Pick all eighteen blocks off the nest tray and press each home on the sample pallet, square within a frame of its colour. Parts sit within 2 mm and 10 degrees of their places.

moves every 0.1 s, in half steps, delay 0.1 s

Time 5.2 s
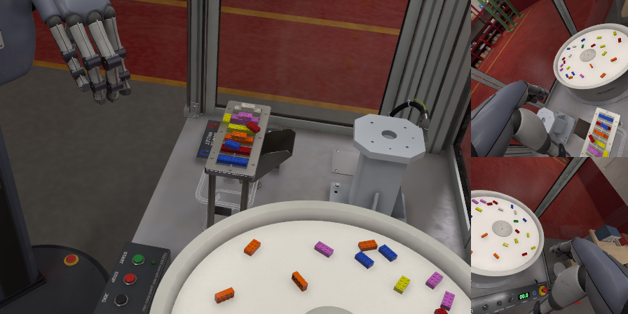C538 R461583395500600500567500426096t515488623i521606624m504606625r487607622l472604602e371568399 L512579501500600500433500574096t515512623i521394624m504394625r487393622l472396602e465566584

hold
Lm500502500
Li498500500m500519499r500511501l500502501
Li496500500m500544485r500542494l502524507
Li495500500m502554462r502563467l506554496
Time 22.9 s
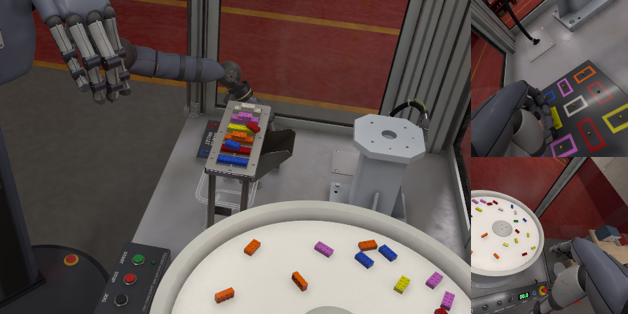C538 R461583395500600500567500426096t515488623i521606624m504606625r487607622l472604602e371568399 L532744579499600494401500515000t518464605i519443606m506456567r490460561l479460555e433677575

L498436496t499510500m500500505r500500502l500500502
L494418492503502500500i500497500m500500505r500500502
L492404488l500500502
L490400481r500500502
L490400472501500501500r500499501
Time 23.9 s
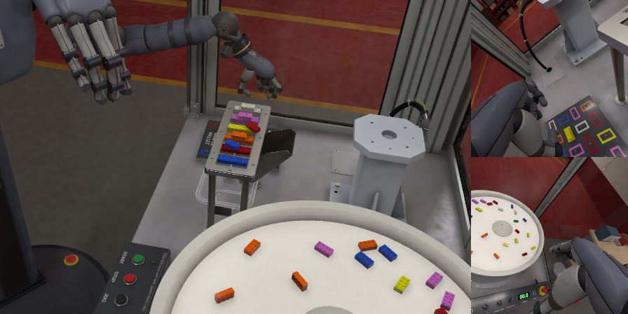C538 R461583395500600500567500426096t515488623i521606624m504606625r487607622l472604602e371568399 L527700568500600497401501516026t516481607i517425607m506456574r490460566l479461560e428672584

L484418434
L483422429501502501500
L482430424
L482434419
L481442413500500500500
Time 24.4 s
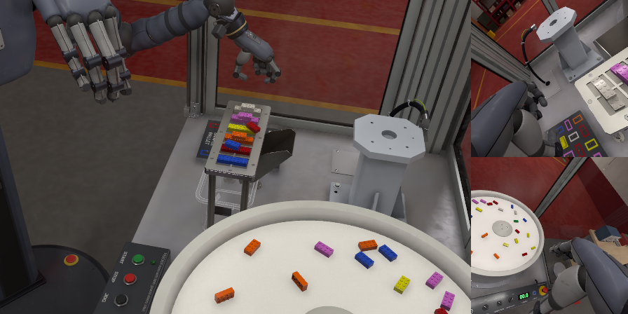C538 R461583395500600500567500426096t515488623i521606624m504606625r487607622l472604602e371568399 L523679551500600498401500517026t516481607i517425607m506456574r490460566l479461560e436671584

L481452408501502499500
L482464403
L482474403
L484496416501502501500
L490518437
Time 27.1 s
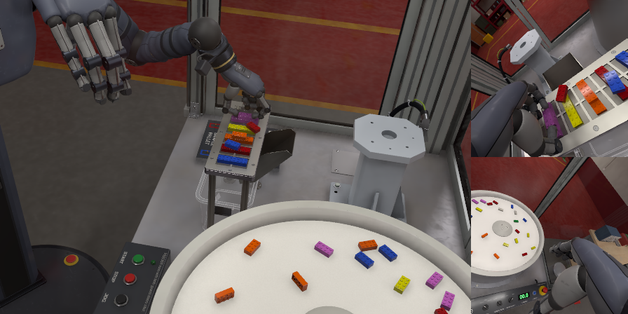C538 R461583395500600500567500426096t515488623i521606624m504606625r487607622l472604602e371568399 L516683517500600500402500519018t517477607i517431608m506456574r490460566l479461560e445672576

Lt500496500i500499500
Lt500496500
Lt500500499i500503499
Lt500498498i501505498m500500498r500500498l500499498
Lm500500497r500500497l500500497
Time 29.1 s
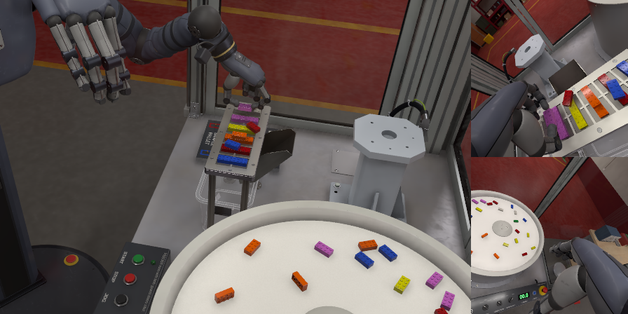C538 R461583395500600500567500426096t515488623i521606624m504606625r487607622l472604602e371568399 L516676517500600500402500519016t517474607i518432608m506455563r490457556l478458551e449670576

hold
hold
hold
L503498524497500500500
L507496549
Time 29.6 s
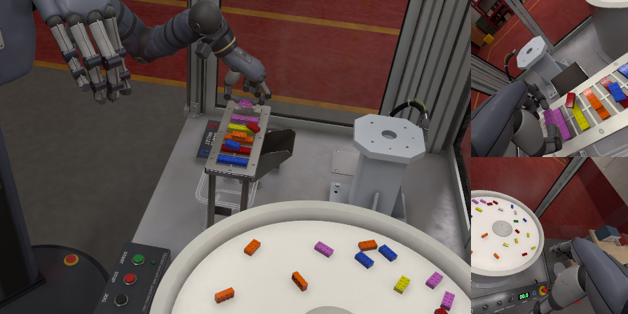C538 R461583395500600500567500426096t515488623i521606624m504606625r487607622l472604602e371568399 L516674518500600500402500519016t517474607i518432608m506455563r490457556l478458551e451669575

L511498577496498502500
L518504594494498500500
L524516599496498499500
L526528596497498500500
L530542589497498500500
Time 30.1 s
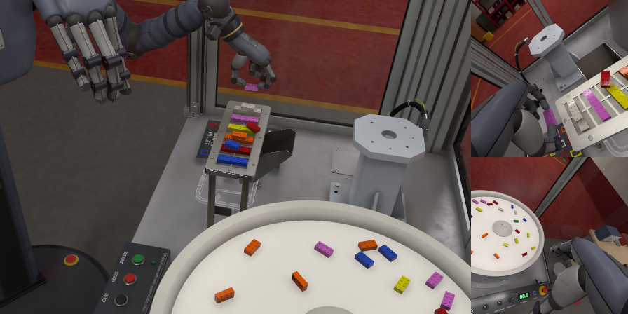C538 R461583395500600500567500426096t515488623i521606624m504606625r487607622l472604602e371568399 L521676540500600495402501517016t517474607i518432608m506455563r490457556l478458551e441670582

L534554582497498500500
L536566570497498500500
L536576559496498502500
L535584548497498500500
L536590538496498499500
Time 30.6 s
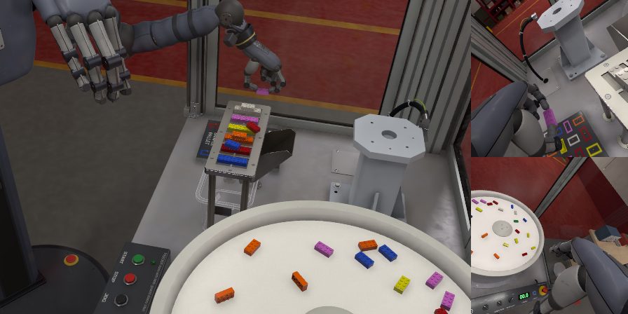C538 R461583395500600500567500426096t515488623i521606624m504606625r487607622l472604602e371568399 L530692559498600492401499516016t517474607i518432608m506455563r490457556l478458551e434671584

L535594526
L532596518497500500500
L529598510497498500500
L526598504
L520590499499498499500
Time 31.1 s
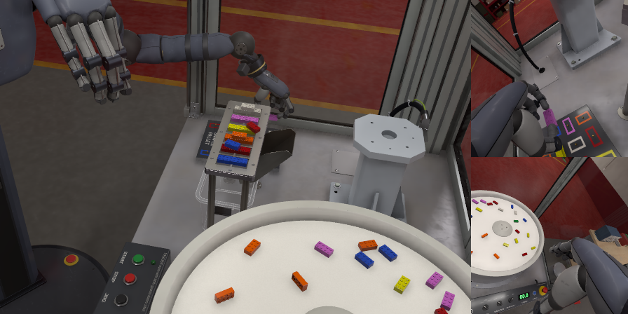C538 R461583395500600500567500426096t515488623i521606624m504606625r487607622l472604602e371568399 L539718565498599488401499515016t517474607i518432608m506455563r490457556l478458551e436674579

L514576496497500497500
L508556497499500499500
L503540497
L501520499
L499508499
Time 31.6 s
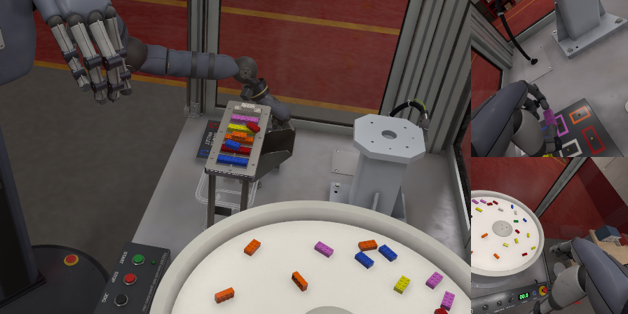C538 R461583395500600500567500426096t515488623i521606624m504606625r487607622l472604602e371568399 L541734564498599487401500514016t517474607i518432608m506455563r490457556l478458551e440676574

hold
hold
L500516500507502501500
L500532500513502501500
L500536497511502499500
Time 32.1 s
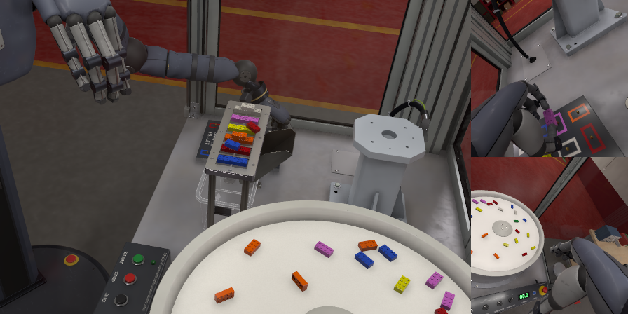C538 R461583395500600500567500426096t515488623i521606624m504606625r487607622l472604602e371568399 L541737565498599490401499515016t517474607i518432608m506455563r490457556l478458551e440676573

L499532499
L499522501
L500514500
L500510500
L500508500
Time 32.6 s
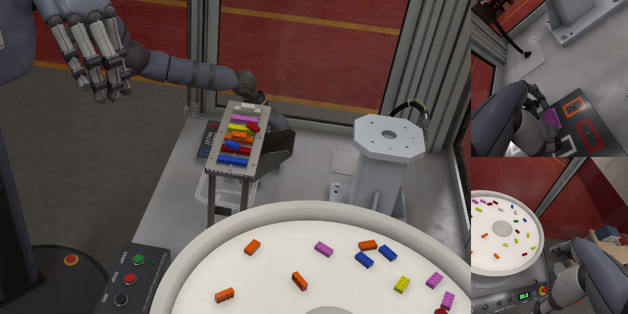C538 R461583395500600500567500426096t515488623i521606624m504606625r487607622l472604602e371568399 L541743565498600494401499516016t518475607i518433608m506455563r490457556l478458551e442677571

L500510500
L500512500
L500512500
L500510500
hold
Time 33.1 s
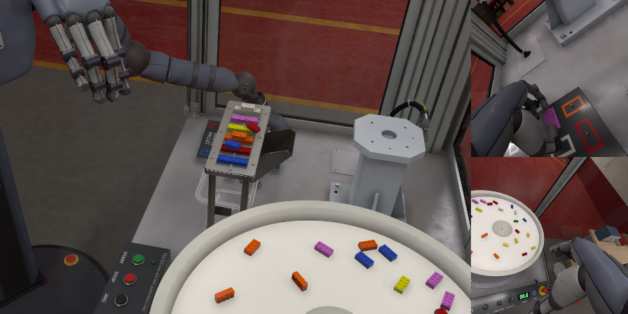C538 R460583395500600500567500426096t515488623i521606624m504606625r487607622l472604602e371568399 L541744565498600494401499516016t518475607i518433607m506455563r490457556l478458551e442677570

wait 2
L500508500t500495499i500504499
L500506500t500499500i500500501
L500504500t500502500i500498500
L500502500t500503500i500497500
L500500500t500505500i500496500
L500496500
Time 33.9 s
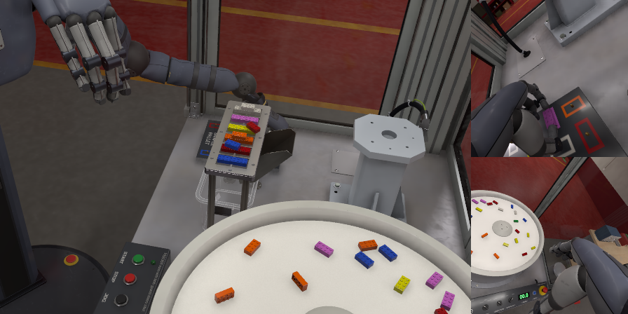C538 R461583395500600500567500426096t515488623i521606624m504606625r487607622l472604602e371568399 L541745565498600494401499516019t518477607i518431608m506455563r490457556l478458551e442677570

L497488500t499501500i499497500m500501504r500501502l500501503
L499482501m500502507r500502506
L499484504499500499500m500502507l501502506
L500488506m500500506l500501503
Lm500499504r500500502l500500503
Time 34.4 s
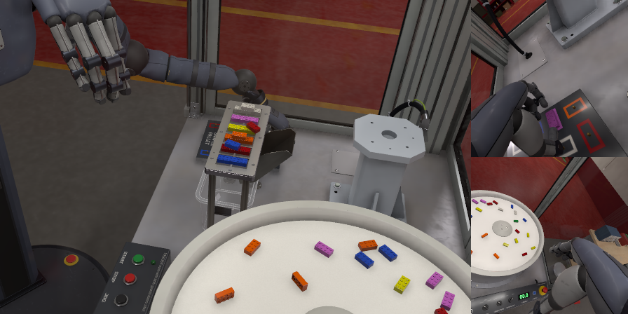C538 R461583395500600500567500426096t515488623i521606624m504606625r487607622l472604602e371568399 L541742565499600493401500516022t517479607i517427608m506457569r490459561l478460555e441677571

Lm500499503r500500502l500500502
Lr500500502
L500498500r500500502
Lr500500502l501500501
hold
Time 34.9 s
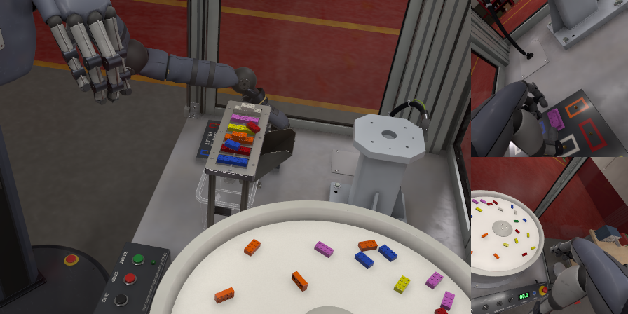C538 R461583395500600500567500426096t515488623i521606624m504606625r487607622l472604602e371568399 L541741565499600493401500516023t517479607i517427608m506456574r490460565l478460558e441676572

L500500500501500499500t500495500i500505500l501501501
L500500500500500497500l500501501
Li501505500
L499502501i501505500
Lt501499500i501505500
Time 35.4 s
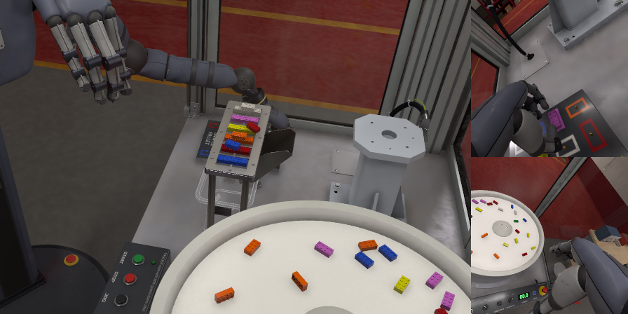C538 R461583395500600500567500426096t515488623i521606624m504606625r487607622l472604602e371568399 L541741565500600493401501516015t517475607i517432608m506456574r490460566l479461560e441677572

Lt500498500i500505500
Lt500497500i500505500
Lt500496500i500505500
Lt501496500i501505500
Lt500496500i500505500
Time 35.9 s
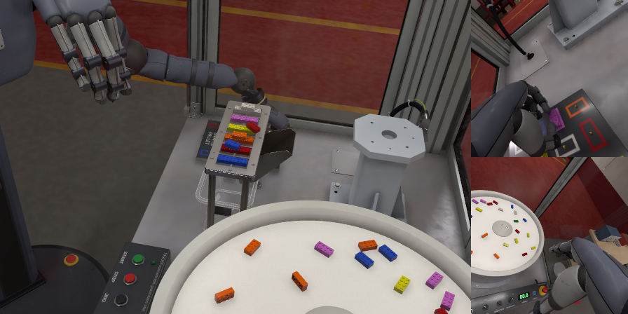C538 R461583395500600500567500426096t515488623i521606624m504606625r487607622l472604602e371568399 L541742566500600493401501516007t517471607i518440608m506456574r490460566l479461560e440677572

L500502500t500497500i500503500
L500504500t500497500
L500506500t500496500
L500508500
L499508499t500501499i500501499
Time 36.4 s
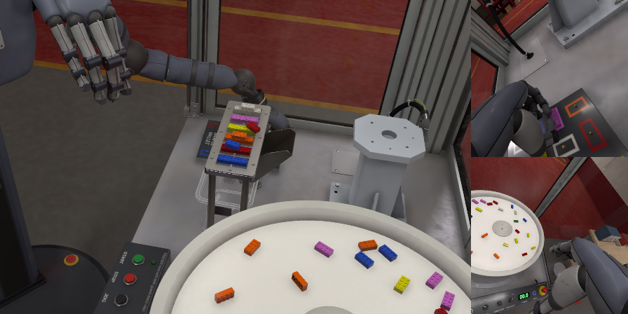C538 R461583395500600500567500426096t515488623i521606624m504606625r487607622l472604602e371568399 L541743566500600493401501516000t517465607i518443608m506456574r490460566l479461560e441677571

L499508499t500496497i501506497m500500499r500500499l500500499
L500510500t501490494i502511494m500500497r500500497l501500497
L500510500t502484490i503515490
L500510500t502487493i502511493m500500497r500500497l501499497
Lt502490495i502508496m500500497r500500497l501500497
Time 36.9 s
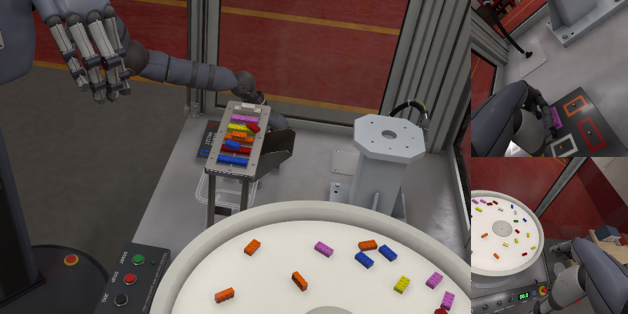C538 R460583395500600500567500426096t515488623i521606624m504606625r487607622l472604602e371568399 L542744565500600493401501516000t518460604i520449605m507456571r490460563l479461557e441677571

L497510500t501492497i501506498m500500497l500500498
Lt501495498i501503499m500500497r500500497l500500498
L497512500t501497499i500501500m500500497l500500498
Lt500499500i499499501m500500497r500499497l500499498
Lt500500501i499498501m500500497
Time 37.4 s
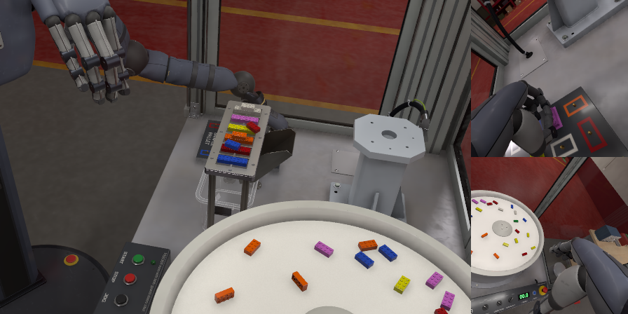C538 R460583395500600500567500426096t515488623i521606624m504606625r487607622l472604602e371568399 L541744565500600493401502516000t518460604i520449605m507456566r491460559l479461553e441677571

L497508500t500501501m500500499r500500499
L497500500t500505502i499494502m500500504r500501502l500500502
L500486500t500509503i498489503m500500508r500501506l500501506
L500470500t500511504i498489502m500500509l500501505
L500456500501506501500t500507502
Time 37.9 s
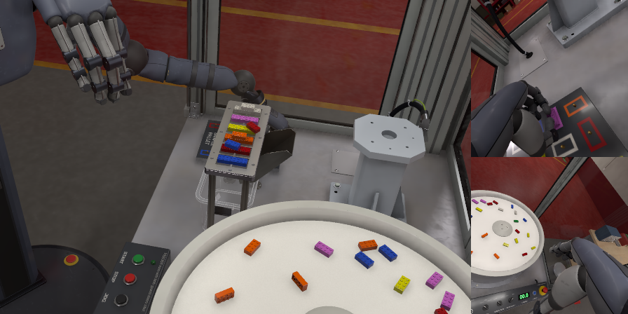C538 R461583395500600500567500426096t515488623i521606624m504606625r487607622l472604602e371568399 L541742565500600493401501516003t518466606i518440607m507456570r491460562l479461556e441677571

L496450502502518504500t500503500r500500502l500500502
L493438499500528506500r500500502
L489424498500532506500
L484412497500534506500r499500502
L480404493500536508500
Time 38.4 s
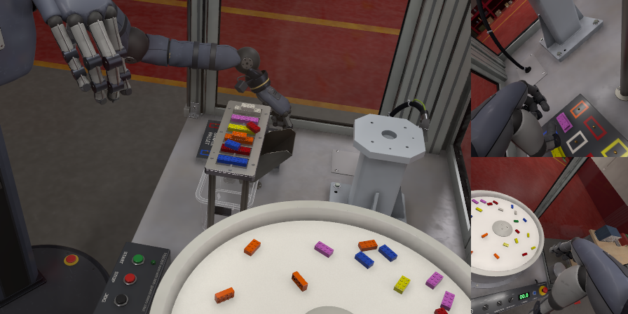C538 R461583395500600500567500426096t515488623i521606624m504606625r487607622l472604602e371568399 L539726565495600495407497535010t518471607i518435608m507456574r491460565l478461559e441672579

L475402486499536510500
L474402482498534509500
L473404476498534509500
L471406469498534509500
L471410460498534509500
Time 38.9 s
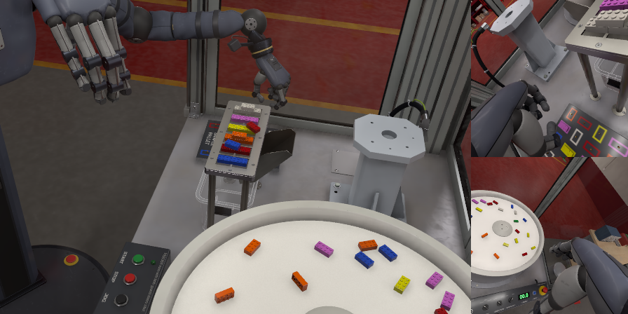C538 R461583395500600500567500426096t515488623i521606624m504606625r487607622l472604602e371568399 L532700561487599498423491563010t517471607i518435608m507456574r490460566l478461559e444662589

L471416455496534510500
L472422448496536510500
L471426439495536509500
L472434432493534510500
L473440425493532510500
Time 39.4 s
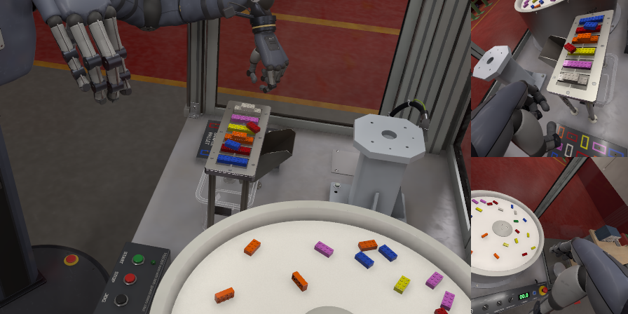C538 R461583395500600500567500426096t515488623i521606624m504606625r487607622l472604602e371568399 L524679547479598500448489584010t518471607i518435608m507456574r490460566l478461559e451654592

L474448418493534510500
L476456414493534510500
L477464409493532510500
L477472406492532512500
L479482406491532510500
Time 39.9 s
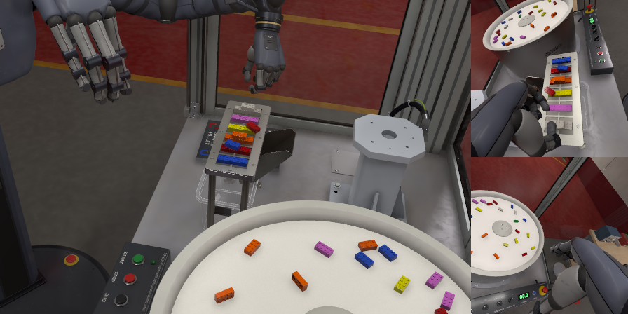C538 R461583395500600500567500426096t515488623i521606624m504606625r487607622l472604602e371568399 L517668525471596504477489597010t518471607i518435608m507456574r490460566l478461559e464646588

L482490406491532510500
L485500412488532511500
L490508418488532511500
L492516434489528509500
L495520458490524508500
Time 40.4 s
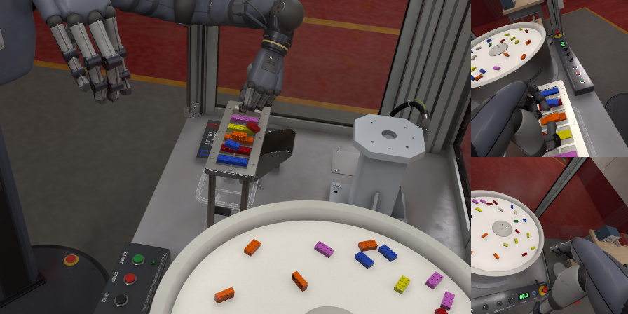C538 R461583395500600500567500426096t515488623i521606624m504606625r487607622l472604602e371568399 L512667502463593506508497600010t518471607i518435608m507456574r490460566l478461559e477641575

L497526479492518506500
L498532493
L500528500
L499514501
L500502500500500500500
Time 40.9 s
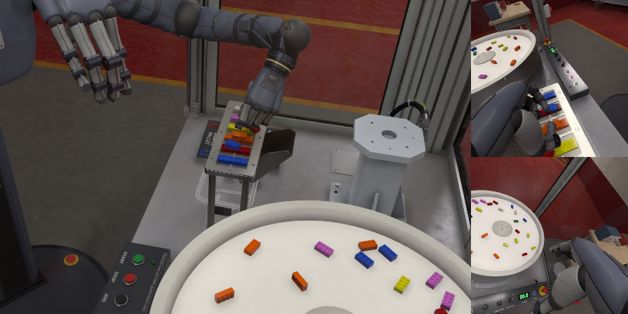C538 R461583395500600500567500426096t515488623i521606624m504606625r487607622l472604602e371568399 L511674498460592506518501598010t517471607i518435608m507456574r490460566l478461559e479646567

hold
hold
L500518500
L501538499501500499500
L501542499
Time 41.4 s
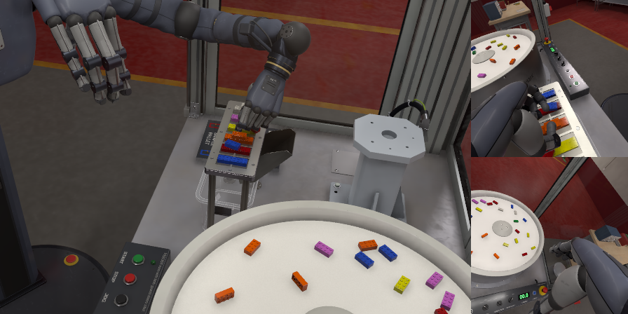C538 R461583395500600500567500426096t515488623i521606624m504606625r487607622l472604602e371568399 L512676498460592506518501598010t517471607i518435608m507456574r490460566l478461559e479647567

L500534500
L499524499
L499518499
L500508500500500500500
hold
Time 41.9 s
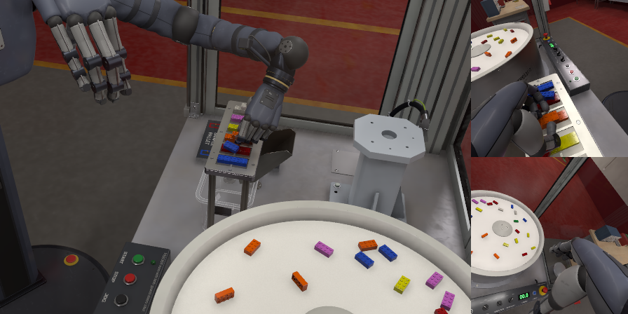C538 R461583395500600500567500426096t515488623i521606624m504606625r487607622l472604602e371568399 L512684498461592507519501598010t517471607i518435608m507456574r490460566l478461559e477650566

hold
hold
Lt500495500i501505501
hold
Li501505500
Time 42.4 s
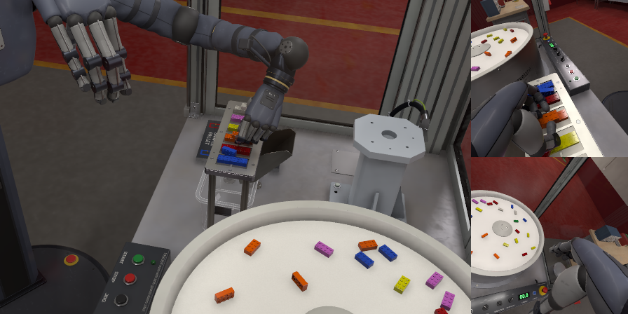C538 R461583395500600500567500426096t515488623i521606624m504606625r487607622l472604602e371568399 L512684498460592507519501598006t518468607i518438608m507456574r490460566l478461559e477650566

Lt500503500i500503500
Lt500500498i500503498m500500499r500499499
Lt501496497i501506496m500500497r500500497l501500498
Lt501492496i502508495
Lm500500497r500500497l501499497
Lt500492497i501509496m500500497r500500497
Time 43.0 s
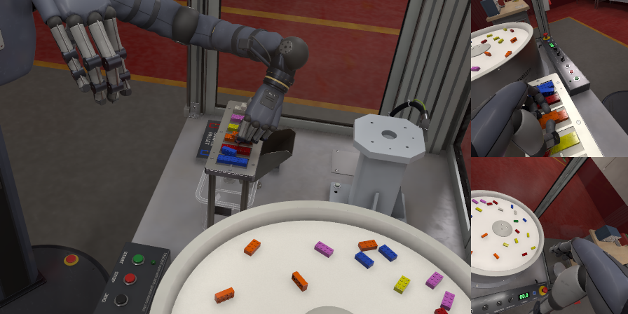C538 R461583395500600500567500426096t515488623i521606624m504606625r487607622l472604602e371568399 L512684498461592507519501598004t518467606i519441608m507456572r490460564l479461558e477650566

Lm500500497r500500497l501500498
Lm500500497r500500497l500500498
Li502510495m500500497l500500498
Lm500500497r500499497l500500498
hold
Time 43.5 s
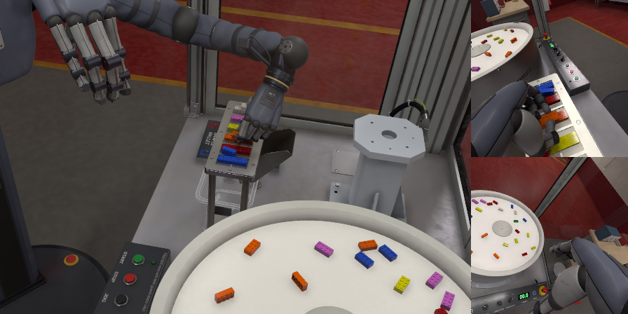C538 R461583395500600500567500426096t515488623i521606624m504606625r487607622l472604602e371568399 L512683498460592507519501598004t517467606i518441608m507456567r490460560l479460554e477650566

L499500501m500500497r500499498l500499498
L499494501
L499484501
L499470501t501492496m500499499r500499499l500499499
L500462500
L500462500t501494497i501507496r500499499
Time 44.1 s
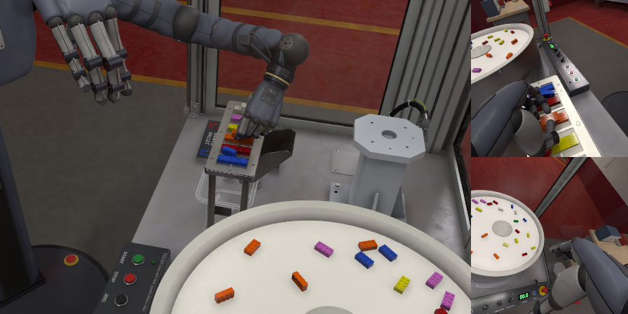C538 R461583395500600500567500426096t515488623i521606624m504606625r487607622l472604602e371568399 L512680498461592507518500598004t517467607i519441609m507456563r490459557l478459552e478649566

L500470500t500497498i500504497r500499499
L500484500
Lm500500501r500499500l501500501
Lr500500501
hold
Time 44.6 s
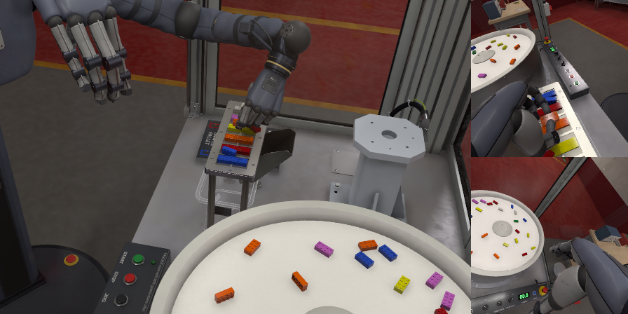C538 R461583395500600500567500426096t515488623i521606624m504606625r487607622l472604602e371568399 L512674498461592507518501598004t518467607i518441608m507455563r490458556l478458551e479647567

L499498501500498500500
L500496508501490499500
L504492525501480496500
L507486552503470494500
L513482576503464494500
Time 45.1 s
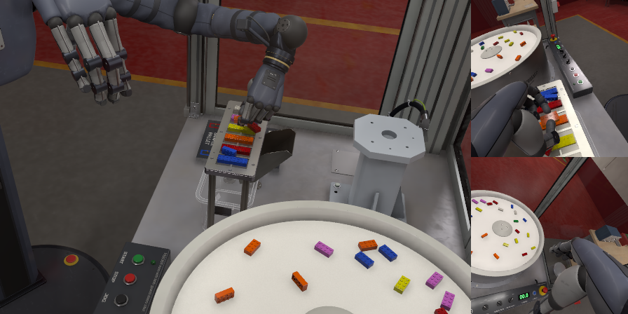C538 R461584395500600500567500426096t515488623i521606624m504606625r487607622l472604602e371568399 L512673501462592504508500600004t518467607i518441608m507455564r490458557l479458552e477645571

L518480594503462494500i501505498m500500501e452484575
L521484602503462494500t500496497i501506497e445506558
L524494605503464497500t500495497i501507497m500500499r499499499l500500499
L527504602501464499500t500494496
L528514595501462499500t501493496i502508496
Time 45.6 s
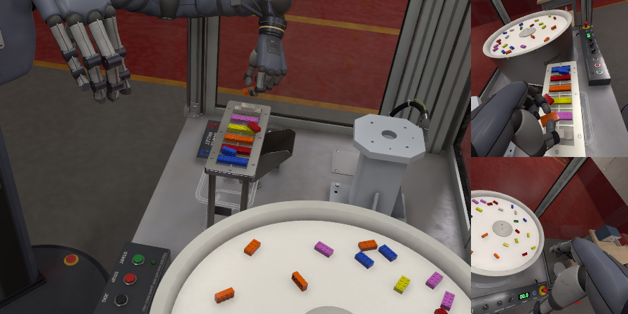C538 R461583395500600500567500426096t515488623i521606624m504606625r487607622l472604602e371568399 L518669527467594492474499596004t518467606i518441608m507455564r490457557l478458551e465644588

L527526589503462500500t501492495i502509495
L528540579503462500500
L528552568500462500500t500492496
L528562555499462499500
L529572545499464499500
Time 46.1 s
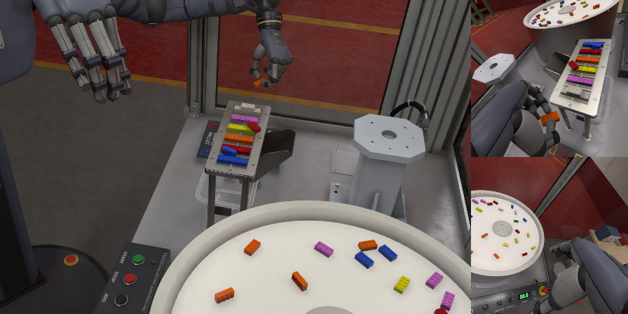C538 R461583395500600500567500426096t515488623i521606624m504606625r487607622l472604602e371568399 L526679547472594481441499581004t518467606i519441608m507455563r490457556l478458551e454651592

L529580534499464501500
L528588525496462502500
L526596516496462502500e478534483
L523600507496462502500
L523604502496462502500
